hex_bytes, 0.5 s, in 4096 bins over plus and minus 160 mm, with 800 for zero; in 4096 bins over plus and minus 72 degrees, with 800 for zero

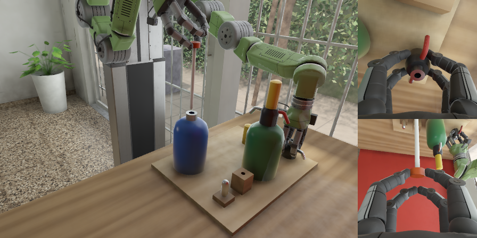R 46 89 618, 59 68 -42, 58 -1 81, 21, tips 18 -18 147, 18 19 146, -18 6 142, -18 -6 142. L 370 437 684, 0 100 0, 62 0 79, 23, tips 19 19 145, 18 -19 145, -18 -21 145, -18 21 145. Base. Camera 478, 1 44 90, 100 -2 0

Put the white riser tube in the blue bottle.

83D7F6859800800800F38800800800800800800800800800800800800800800800800800800EFD7F180A80B80D80080180D80C80080D800800800800800
